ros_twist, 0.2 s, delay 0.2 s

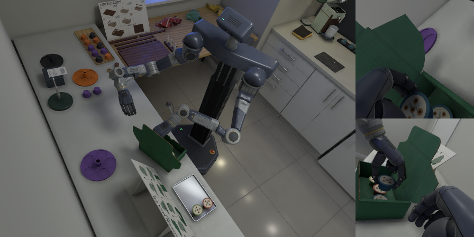R 529 -262 154, -2 42 -91, 55 76 34, 24, tips 15 27 124, 21 67 125, 5 66 125, -13 67 122, -28 69 109. L 545 -57 102, 12 -4 -99, -93 34 -13, 40, tips 14 -19 124, 24 -75 125, 6 -73 125, -10 -43 56, -22 -42 51. Base. Camera 1215 356 1334, -56 -26 -79, -60 78 16

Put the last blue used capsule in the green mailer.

right_twist: {linear: {x: -0.001, y: 0.002, z: 0.001}, angular: {x: 0.00, y: 0.00, z: 0.00}}
right_gripper: {position: 0.024}
right_thumb: {thumb_x: 0.000, thumb_y: 0.000, thumb_z: 0.000}
right_index: {index_x: 0.000, index_y: 0.000, index_z: 0.000}
right_middle: {middle_x: 0.000, middle_y: 0.000, middle_z: 0.000}
right_ring: {ring_x: 0.000, ring_y: 0.000, ring_z: 0.000}
right_little: {little_x: 0.000, little_y: 0.000, little_z: 0.000}
left_twist: {linear: {x: 0.000, y: 0.003, z: -0.065}, angular: {x: 0.00, y: 0.00, z: 0.00}}
left_gripper: {position: 0.025}
left_thumb: {thumb_x: 0.000, thumb_y: 0.000, thumb_z: 0.000}
left_index: {index_x: 0.000, index_y: 0.000, index_z: 0.000}
left_middle: {middle_x: 0.000, middle_y: 0.000, middle_z: 0.000}
left_ring: {ring_x: 0.000, ring_y: 0.000, ring_z: 0.000}
left_little: {little_x: 0.000, little_y: 0.000, little_z: 0.000}
cmd_vel: {linear: {x: 0.000, y: 0.000}, angular: {z: 0.00}}
